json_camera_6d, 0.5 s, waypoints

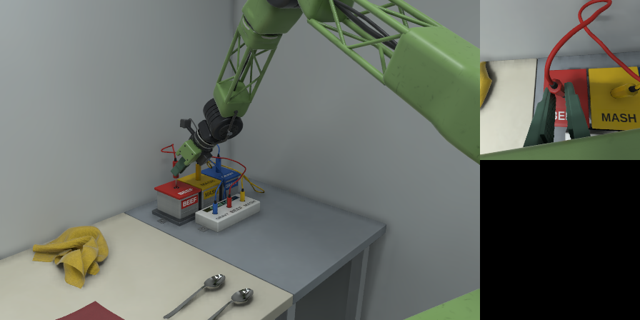R -186 37 1457, -58 61 54, 47 -29 83, 15. Base. Camera 662, 3 -94 -34
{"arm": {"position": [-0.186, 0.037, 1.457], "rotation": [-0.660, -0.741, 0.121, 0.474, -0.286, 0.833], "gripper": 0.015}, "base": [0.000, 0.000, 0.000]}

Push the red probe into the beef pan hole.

{"arm": {"position": [-0.187, 0.068, 1.468], "rotation": [-0.660, -0.742, 0.121, 0.474, -0.286, 0.833], "gripper": 0.000}, "base": [0.000, 0.000, 0.000]}
